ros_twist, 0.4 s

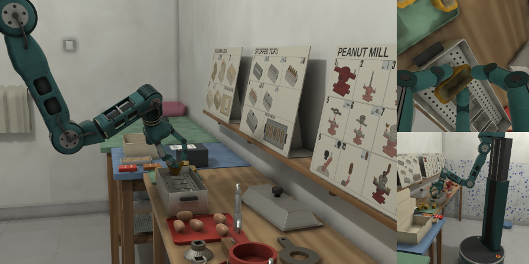R 513 -163 903, 41 -34 -84, -19 -94 29, 30, tips 0 -25 152, 19 11 151, -20 12 152. Base. Camera -483 -1101 1259, 75 64 -19, 65 -76 0

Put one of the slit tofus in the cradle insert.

twist: {linear: {x: 0.000, y: 0.000, z: -0.027}, angular: {x: 0.00, y: 0.00, z: 0.00}}
gripper: {position: 0.027}
thumb: {thumb_x: 0.000, thumb_y: 0.000, thumb_z: 0.000}
index: {index_x: 0.000, index_y: 0.000, index_z: 0.000}
middle: {middle_x: 0.000, middle_y: 0.000, middle_z: 0.000}
cmd_vel: {linear: {x: 0.000, y: 0.000}, angular: {z: 0.000}}
